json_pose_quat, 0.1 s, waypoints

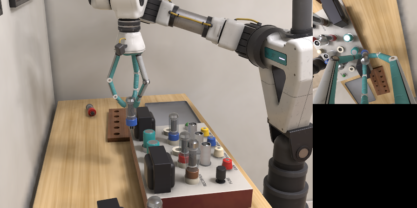R 510 -41 212, 1 0 -100, 54 -84 0, 24, tips 0 -18 199, 17 9 199, -17 9 200. Base. Camera 679 944 570, -22 -91 -34, -97 24 -1
{"arm": {"position": [0.510, -0.041, 0.212], "rotation": [0.002, 0.960, 0.279, 0.003], "gripper": 0.024, "thumb": [0.000, -0.018, 0.199], "index": [0.017, 0.009, 0.199], "middle": [-0.017, 0.009, 0.200]}, "base": [0.000, 0.000, 0.000]}

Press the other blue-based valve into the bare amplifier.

{"arm": {"position": [0.416, 0.008, 0.216], "rotation": [0.001, 0.958, 0.286, -0.003], "gripper": 0.011, "thumb": [0.000, -0.005, 0.195], "index": [-0.002, -0.001, 0.192], "middle": [0.003, -0.002, 0.193]}}
